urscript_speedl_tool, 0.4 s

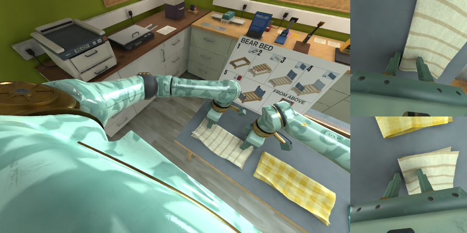R 309 520 206, -1 100 -2, -62 -3 -78, 40. L 178 520 312, -2 100 -2, -60 -3 -80, 40. Base. Head 37 56. Camera 545, 0 83 56, 100 0 0

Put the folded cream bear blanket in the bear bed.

speedl(in_tool([0.001, -0.001, 0.007, 0.00, 0.00, 0.00]), a=5) # right
rq_move(163) # right
speedl(in_tool([0.002, -0.001, 0.008, 0.00, 0.00, 0.00]), a=5) # left
rq_move(163) # left
set_base([0.000, 0.000, 0.000])
set_head([0.00, 0.00])
